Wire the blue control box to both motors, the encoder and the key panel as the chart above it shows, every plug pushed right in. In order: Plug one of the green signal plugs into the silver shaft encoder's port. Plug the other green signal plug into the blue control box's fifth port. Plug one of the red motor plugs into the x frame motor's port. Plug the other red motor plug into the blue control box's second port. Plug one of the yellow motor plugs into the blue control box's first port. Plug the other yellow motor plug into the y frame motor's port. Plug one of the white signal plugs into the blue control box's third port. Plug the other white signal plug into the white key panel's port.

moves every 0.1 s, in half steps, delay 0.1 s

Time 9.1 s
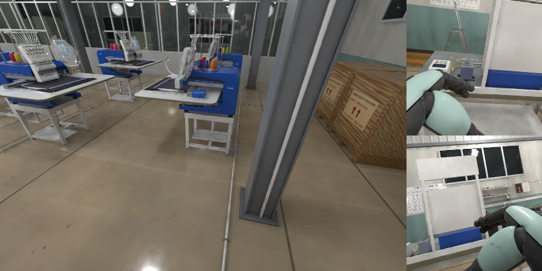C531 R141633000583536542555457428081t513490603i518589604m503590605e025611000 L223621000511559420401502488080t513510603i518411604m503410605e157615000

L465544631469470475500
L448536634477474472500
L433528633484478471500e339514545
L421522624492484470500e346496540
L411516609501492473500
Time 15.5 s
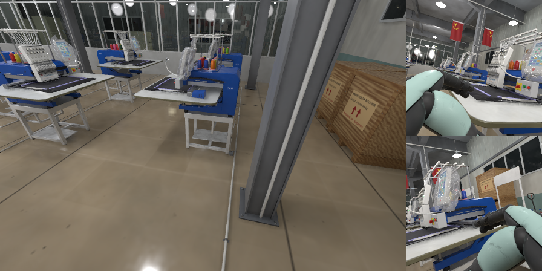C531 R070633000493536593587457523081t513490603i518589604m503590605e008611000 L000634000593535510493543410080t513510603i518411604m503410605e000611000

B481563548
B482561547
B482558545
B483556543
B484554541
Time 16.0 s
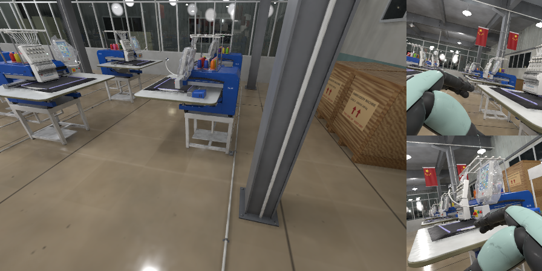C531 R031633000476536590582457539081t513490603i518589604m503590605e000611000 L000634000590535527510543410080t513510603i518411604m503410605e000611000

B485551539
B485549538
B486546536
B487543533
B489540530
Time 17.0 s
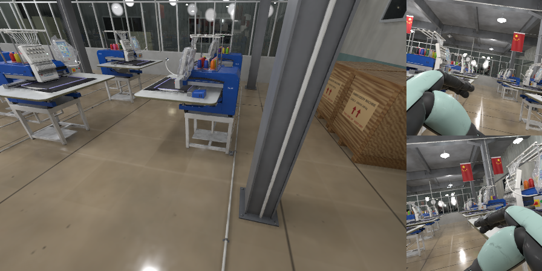C531 R000633000454536581569457558081t513490603i518589604m503590605e000611000 L000634000580535548532543416080t513510603i518411604m503410605e000611000

B495520515
B496517513
B496513510
B497509507
B499506505
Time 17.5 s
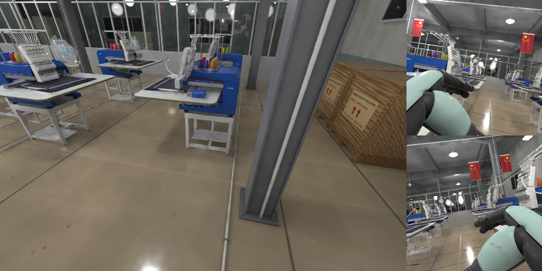C531 R000633000449536579566457562081t513490603i518589604m503590605e000611000 L000634000577535553537543418080t513510603i518411604m503410605e000611000

hold
hold
hold
hold
hold
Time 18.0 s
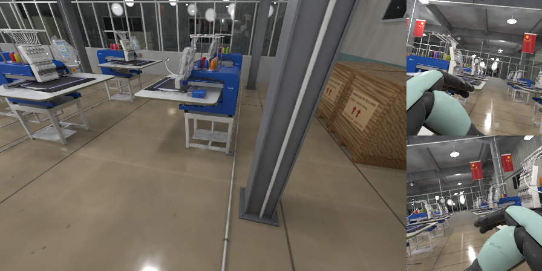C531 R000633000449536578565457562081t513490603i518589604m503590605e000611000 L000634000577535554537543418080t513510603i518411604m503410605e000611000

hold
hold
B502500500
B506500500
B511500500
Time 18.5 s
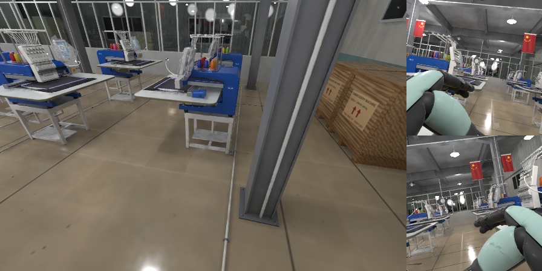C531 R000633000449535578565457562081t513490603i518589604m503590605e000611000 L000634000577535554537543418080t513510603i518411604m503410605e000611000

B515499500
B519499500
B524500500
B529499500
B532499500
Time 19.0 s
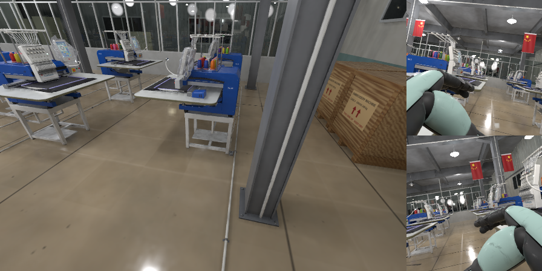C531 R000633000449535578565457562081t513490603i518589604m503590605e000611000 L000634000577535554537543418080t513510603i518411604m503410605e000611000

B536499500
B540499500
B544499499
B547498499
B551498500
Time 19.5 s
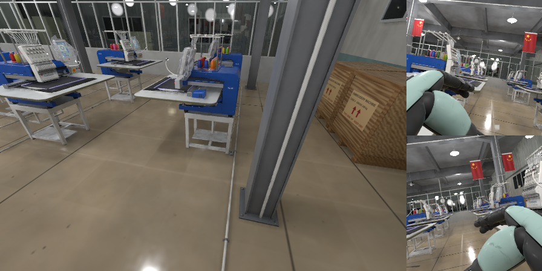C531 R000633000449535578565457562081t513490603i518589604m503590605e000611000 L000634000577535554537543418080t513510603i518411604m503410605e000611000

B554499500
B557499500
B560498500
B562498500
B564498500
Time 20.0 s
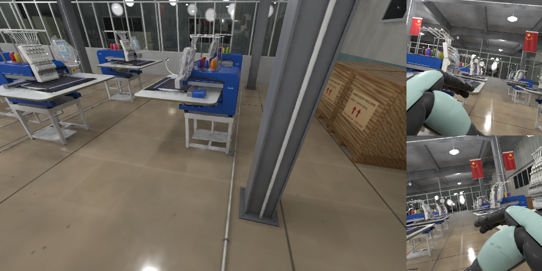C531 R000633000449535578565457562081t513490603i518589604m503590605e000611000 L000634000577535554537543418080t513510603i518411604m503410605e000611000

B567498500
B569498499
B571498499
B572497500
B573497500
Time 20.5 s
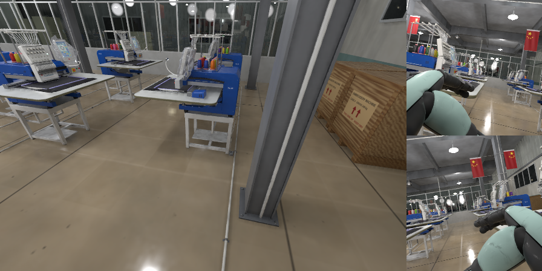C531 R000633000449535578566457562081t513490603i518589604m503590605e000611000 L000634000577535553537543418080t513510603i518411604m503410605e000611000

B573498500
B574498500
B575498499
B574498499
B574498500
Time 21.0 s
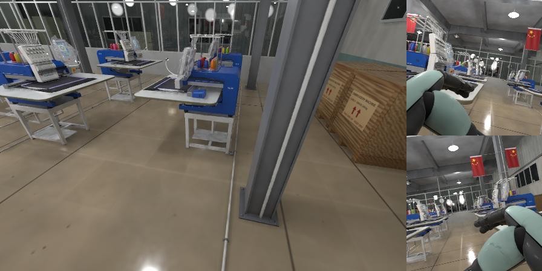C531 R000633000449535578566457562081t513490603i518589604m503590605e000611000 L000634000577535553537543418080t513510603i518411604m503410605e000611000

B574498500
B574497500
B572497500
B571498499
B569498499
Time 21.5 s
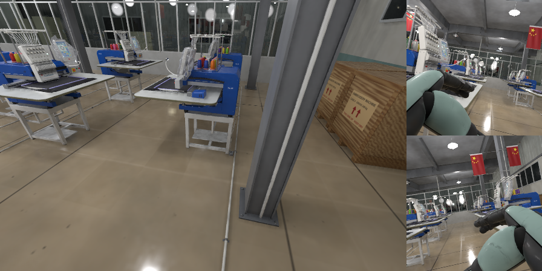C531 R000633000449536578566457562081t513490603i518589604m503590605e000611000 L000634000577535553537543418080t513510603i518411604m503410605e000611000

B568498500
B566498500
B564498500
B561498500
B558498500
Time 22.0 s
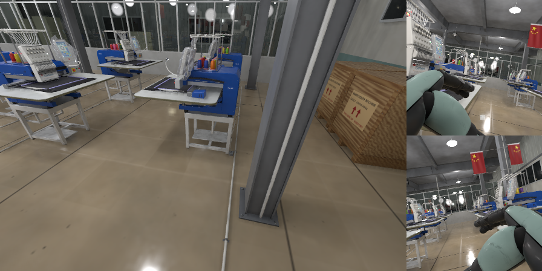C531 R004633000449536578566457562081t513490603i518589604m503590605e000611000 L000634000577535553537543418080t513510603i518411604m503410605e000611000

B555499500
B552499499
B549498499
B545498500
B542499500
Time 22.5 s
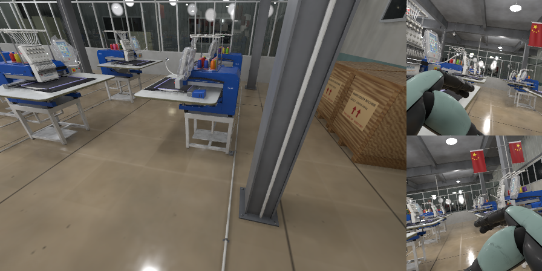C531 R011633000449536578566457562081t513490603i518589604m503590605e004611000 L000634000577535553537543418080t513510603i518411604m503410605e000611000

B538499500
B534499500
B530499500
B526499500
B522499500
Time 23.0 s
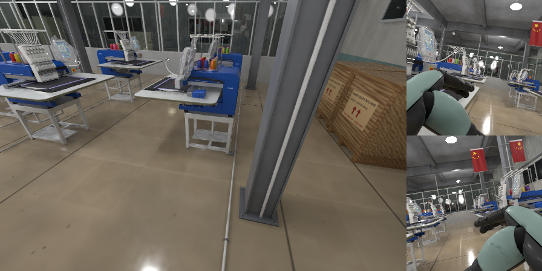C531 R016633000449536578566457562081t513490603i518589604m503590605e009611000 L000634000577535553537543418080t513510603i518411604m503410605e000611000

B517500500
B513500500
B509500500
hold
B502500500
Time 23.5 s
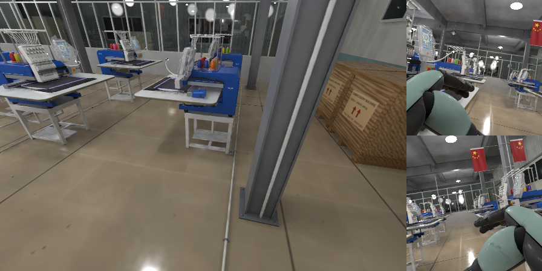C531 R018633000449536578566457562081t513490603i518589604m503590605e011611000 L000634000577535553537543418080t513510603i518411604m503410605e000611000

B505500500
B509500500
B513499500
B518499500
B523499500
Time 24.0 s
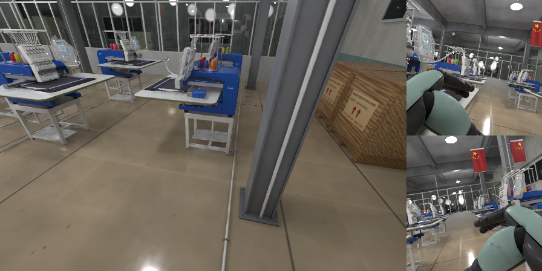C531 R018633000449535579566457562081t513490603i518589604m503590605e012611000 L000633000577535553537543418080t513510603i518411604m503410605e000611000

B527499500
B531499500
B535499500
B539499500
B542499500
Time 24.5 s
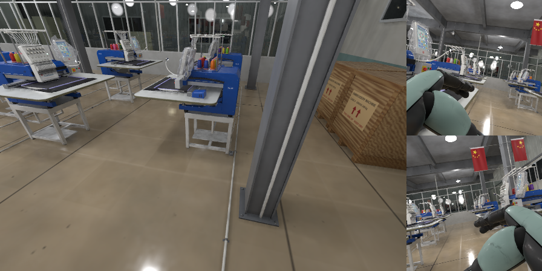C531 R022633000449535579566457562081t513490603i518589604m503590605e016611000 L000634000577535553537543418080t513510603i518411604m503410605e000611000

B546499500
B550498500
B553498500
B556498500
B559498500
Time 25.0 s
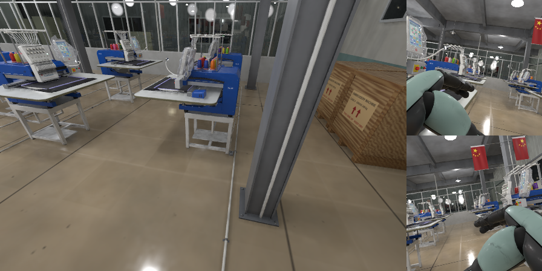C531 R027633000449536579566457562081t513490603i518589604m503590605e022611000 L000634000577535553537543418080t513510603i518411604m503410605e000611000

B562498500
B565498500
B566498500
B568498500
B570498500
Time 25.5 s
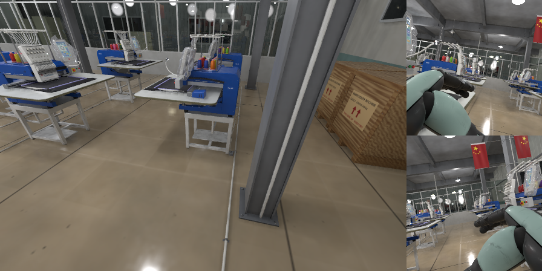C531 R036633000449536579566457562081t513490603i518589604m503590605e029611000 L000634000577535553537543418080t513510603i518411604m503410605e000611000

B571498500
B572498500
B574498500
B574498500
B574498500
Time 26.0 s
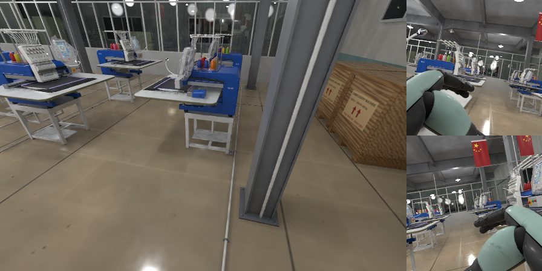C531 R045633000449535579566457562081t513490603i518589604m503590605e038611000 L000634000577535553537543418080t513510603i518411604m503410605e000611000

B575498500
B575497500
B574497500
B573498500
B573498500
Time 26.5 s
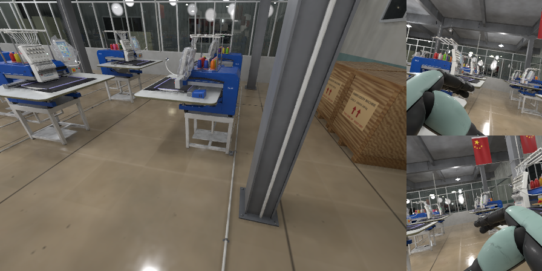C531 R053633000449536579566457562081t513490603i518589604m503590605e048611000 L000634000577535553537543418080t513510603i518411604m503410605e000611000

B571498500
B569498500
B568498500
B567498500
B564498500
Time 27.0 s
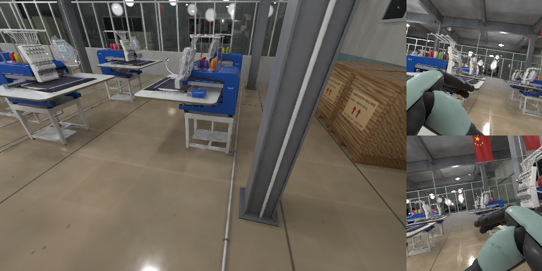C531 R063633000449536579566457562081t513490603i518589604m503590605e056611000 L000634000577535553537543418080t513510603i518411604m503410605e000611000

B561498500
B558498500
B556498500
B553498500
B549499500
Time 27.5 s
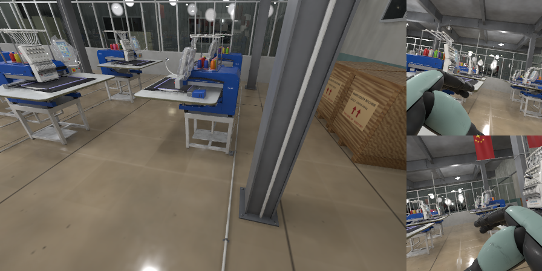C531 R071633000449536578566457562081t513490603i518589604m503590605e064611000 L000634000577535553537543418080t513510603i518411604m503410605e000611000

B546499500
B542499500
B539499500
B535499500
B531499500
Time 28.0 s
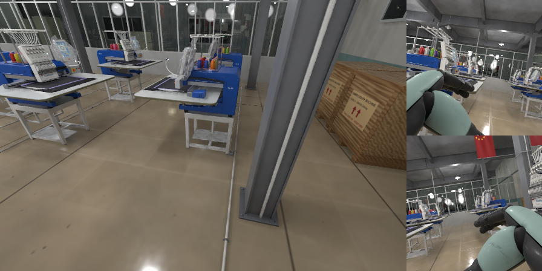C531 R076633000449536578566457562081t513490603i518589604m503590605e070611000 L000634019577535553537543418080t513510603i518411604m503410605e000611000

B526499500
B522499500
B517499500
B513499500
B509500500
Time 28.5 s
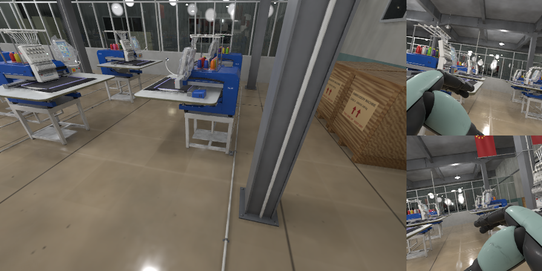C531 R080633011449536578566457562081t513490603i518589604m503590605e073611000 L000634034577535553537543418080t513510603i518411604m503410605e000611000

B505500500
hold
hold
hold
B501500500
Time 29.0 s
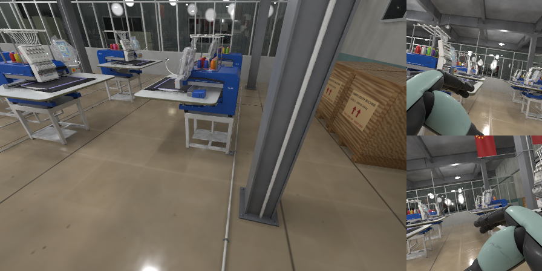C531 R080633013449536579566457562081t513490603i518589604m503590605e074611000 L000634037577535553537543418080t513510603i518411604m503410605e000611000

B504500500
B509500500
B513500500
B517500500
B522499500
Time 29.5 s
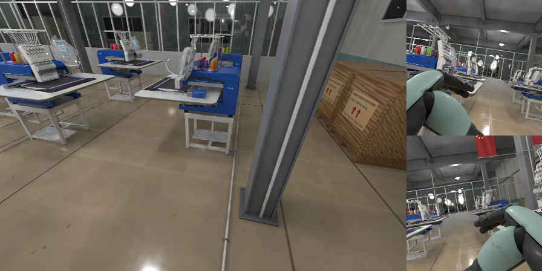C531 R081633016449535579566457562081t513490603i518589604m503590605e075611000 L000634039577535553537543418080t513510603i518411604m503410605e000611000

B527499500
B530500500
B534500500
B538499500
B542499500
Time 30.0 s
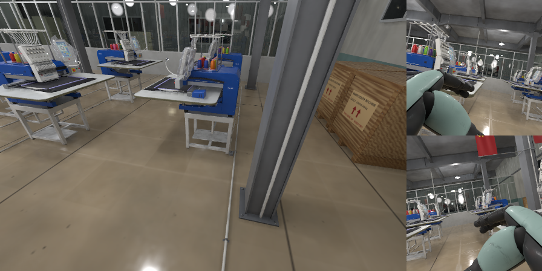C531 R084633031449535579566457562081t513490603i518589604m503590605e078611000 L000634054577535553537543418080t513510603i518411604m503410605e000611000

B545499500
B549499500
B552499501
B555499501
B558499500
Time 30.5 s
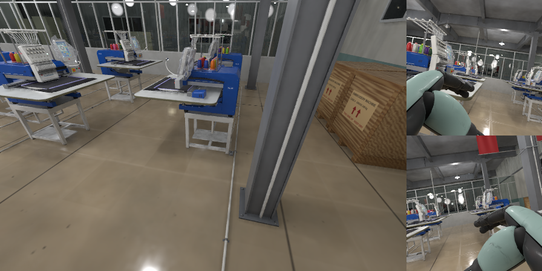C531 R090633056449535579566457562081t513490603i518589604m503590605e083611000 L000634079577535553537543418080t513510603i518411604m503410605e000611000

B560499500
B563499500
B566499500
B568499500
B569499500
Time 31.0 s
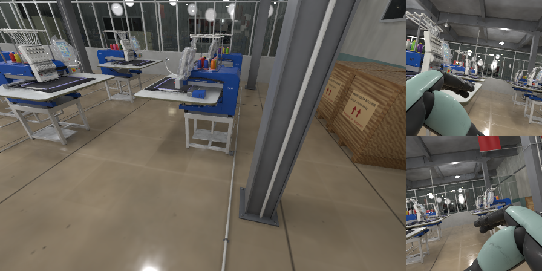C531 R097633089449535579566457562081t513490603i518589604m503590605e091611000 L000634112577535553537543418080t513510603i518411604m503410605e000611002

B570499500
B572499501
B573499501
B574499500
B575499500
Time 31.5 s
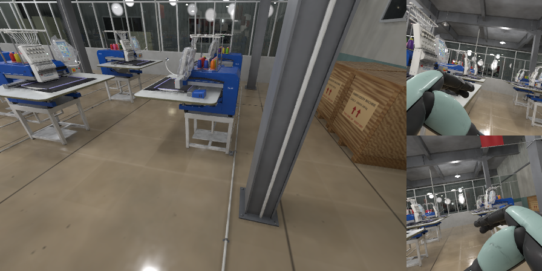C531 R105633127449535578566457562081t513490603i518589604m503590605e099611011 L000634150577535553537543418080t513510603i518411604m503410605e000611040

B575498500
B574498500
B574499500
B574499500
B574499500
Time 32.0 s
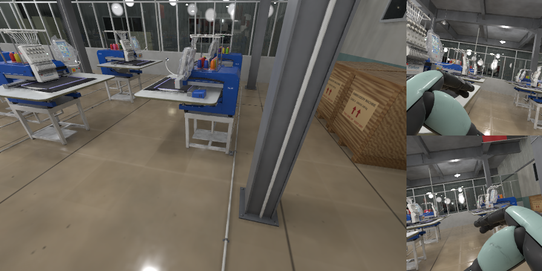C531 R114633168449536578566457562081t513490603i518589604m503590605e108611051 L000634191577535553537543418080t513510603i518411604m503410605e000611080

B572499501
B571499501
B570499500
B568499500
B565499500
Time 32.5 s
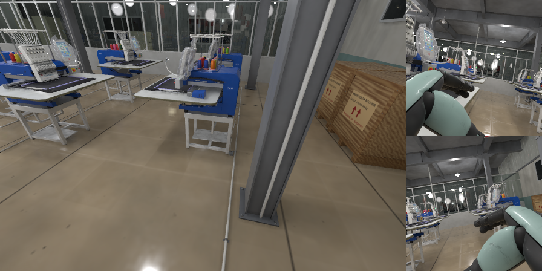C531 R122633207449536578566457562081t513490603i518589604m503590605e116611090 L007634230577535553537543418080t513510603i518411604m503410605e000611119

B564499500
B561499500
B558499500
B555499500
B553499500
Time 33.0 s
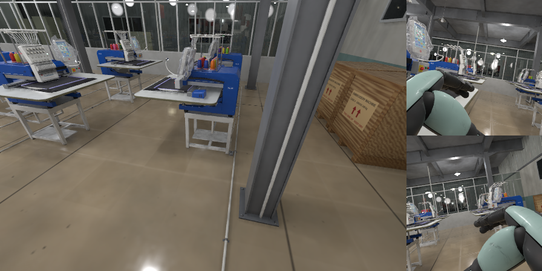C531 R129633237449536578566457562081t513490603i518589604m503590605e123611123 L014634260577535553537543418080t513510603i518411604m503410605e000611153

B550499500
B546499501
B542499501
B538499500
B535499500
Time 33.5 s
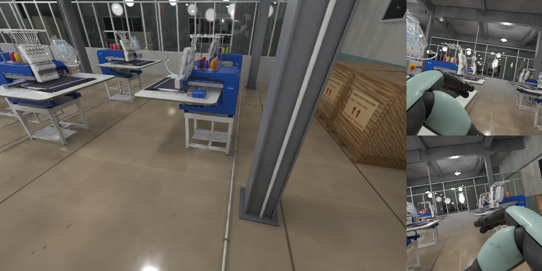C531 R135633267449536578565457562081t513490603i518589604m503590605e129611149 L020634290577535553537543418080t513510603i518411604m503410605e000611178

B531500500
B527500500
B522500500
B518500500
B514499500
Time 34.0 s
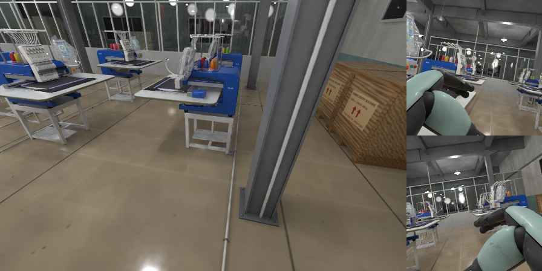C531 R138633283449536578565457562081t513490603i518589604m503590605e132611165 L023634305577535553537543418080t513510603i518411604m503410605e000611194

B510499500
B505500500
B502500500
B504500500
B508500500
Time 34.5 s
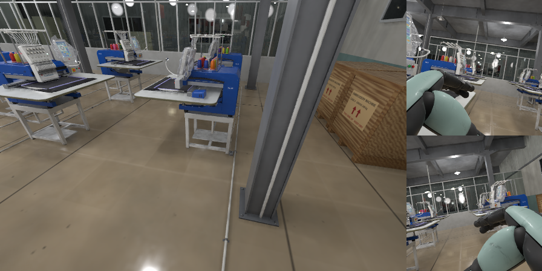C531 R140633287449536578565457562081t513490603i518589604m503590605e133611170 L025634310577535553537543418080t513510603i518411604m503410605e000611199

B512500500
B517500500
B521500500
B525499500
B530499500
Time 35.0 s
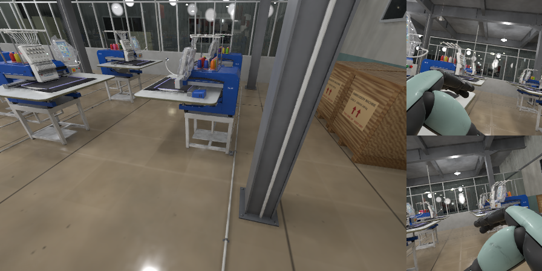C531 R141633293449535578565457562081t513490603i518589604m503590605e135611178 L026634316577535554537543418080t513510603i518411604m503410605e000612207

B534499500
B538500499
B542500499
B546499500
B549499500
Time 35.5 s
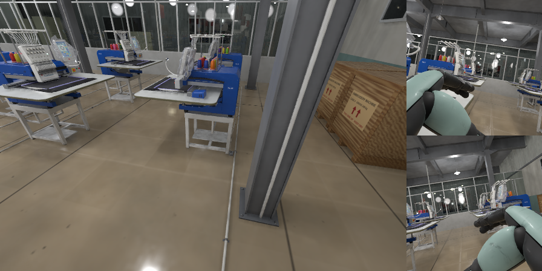C531 R145633313449535578566457562081t513490603i518589604m503590605e139611196 L030634336577535553537543418080t513510603i518411604m503410605e000611226

B552499500
B556499500
B559499500
B561499500
B563499499
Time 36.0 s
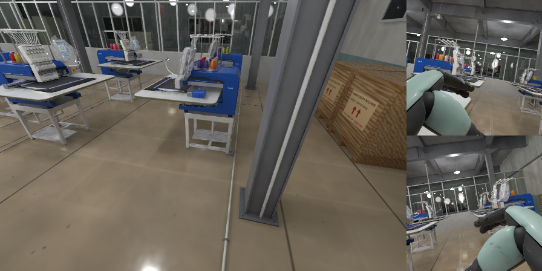C531 R151633342449535578566457562081t513490603i518589604m503590605e145611225 L036634365577535553537543418080t513510603i518411604m503410605e000611255

B566499499
B568499500
B569498500
B571498500
B573499500
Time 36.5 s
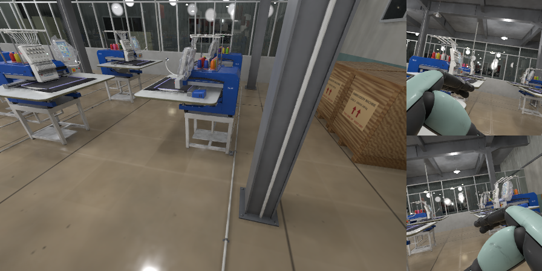C531 R159633377449536578566457562081t513490603i518589604m503590605e153611261 L044634401577535553537543418080t513510603i518411604m503410605e006611290

B574499499
B574499499
B574499500
B574498500
B575498500
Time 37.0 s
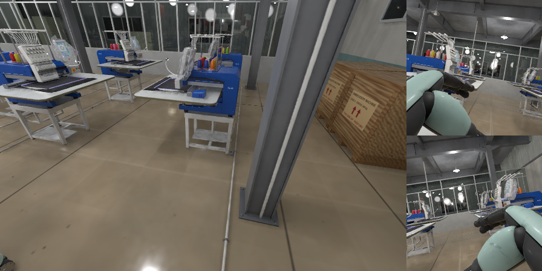C531 R168633417449536578566457562081t513490603i518589604m503590605e161611300 L053634440577535553537543418080t513510603i518411604m503410605e015611330

B574499500
B574499499
B573499499
B572499500
B570499500
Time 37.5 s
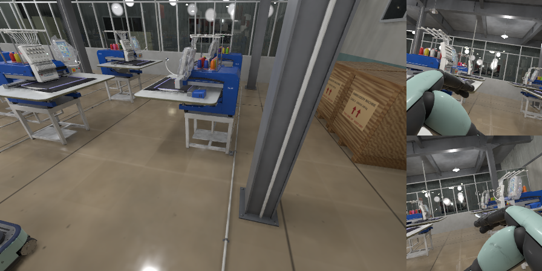C531 R177633457449536579566457562081t513490603i518589604m503590605e170611340 L062634480577535553537543418080t513510603i518411604m503410605e024611370

B568498500
B566498500
B564499499
B562499499
B560499500
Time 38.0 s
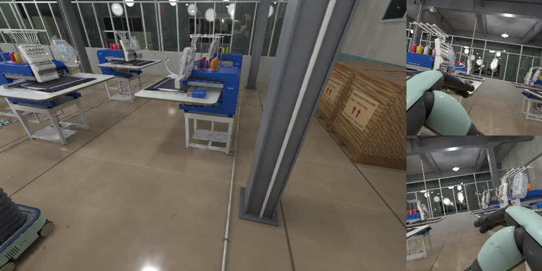C531 R185633493449536579566457562081t513490603i518589604m503590605e178611376 L070634517577535553537543418080t513510603i518411604m503410605e032611406

B557499500
B553499500
B550499500
B546499500
B543499499
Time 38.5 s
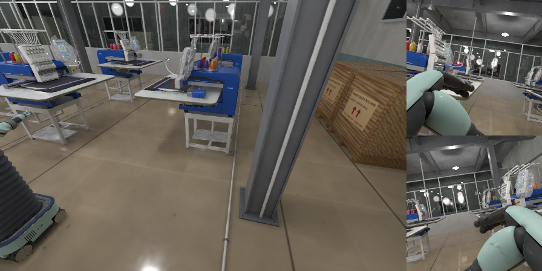C531 R191633521449536579566457562081t513490603i518589604m503590605e185611406 L076634544577535553537543418080t513510603i518411604m503410605e038611436

B539500499
B535500500
B531499500
B527499500
B523500500
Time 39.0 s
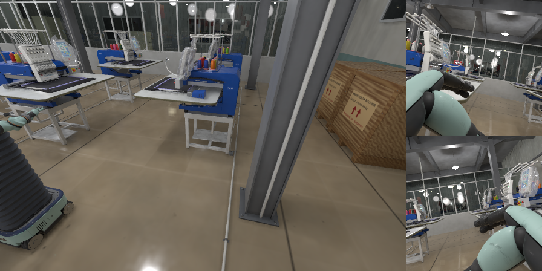C531 R196633543450536579566457562081t513490603i518589604m503590605e189611426 L081634567577535553537543417080t513510603i518411604m503410605e043611456

B518500500
B514500500
B509500500
B505500500
hold
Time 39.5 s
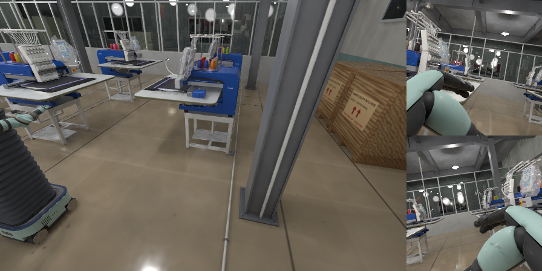C531 R198633552450536579566457562081t513490603i518589604m503590605e191611435 L083634576577535553537543417080t513510603i518411604m503410605e045611465

hold
hold
hold
hold
hold
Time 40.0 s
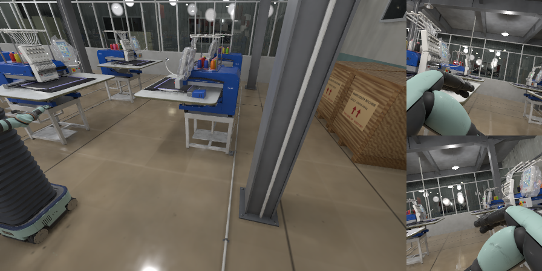C531 R198633552450535579566457562081t513490603i518589604m503590605e191611435 L083634576577535553537543418080t513510603i518411604m503410605e045611466

B501500500
B504500500
B508500500
B513500500
B517500500
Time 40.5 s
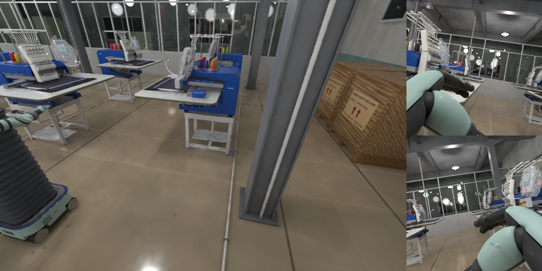C531 R199633553450535579566457562081t513490603i518589604m503590605e192611437 L084633577577535553537543418080t513510603i518411604m503410605e045611468

B521499500
B526499500
B530500500
B534500501
B538499501
